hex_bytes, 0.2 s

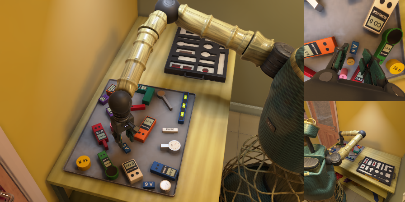R -119 1016 720, 0 100 0, -83 -1 -56, 42. Base. Camera 1899, 0 73 68, 100 0 0

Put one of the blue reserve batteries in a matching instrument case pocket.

80C7FD8A0800800800A02800800800
